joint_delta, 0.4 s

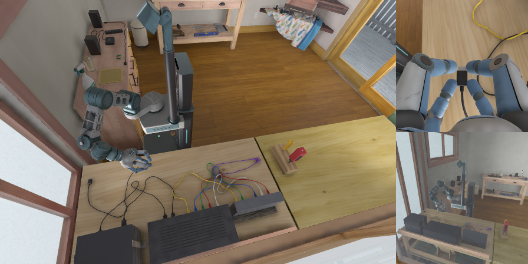R joints -31 -28 37 102 -65 41 68, 148 468 102, -73 11 -68, 58 63 -52, 30, tips 0 -24 156, 22 0 155, 0 25 156, -25 0 157. Torso joints 557. Base. Camera 32 959 1083, -19 -54 -82, -97 25 7

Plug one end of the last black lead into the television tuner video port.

R525489404604563384568497t500500500i500500500m500497499r504500499 B500500500
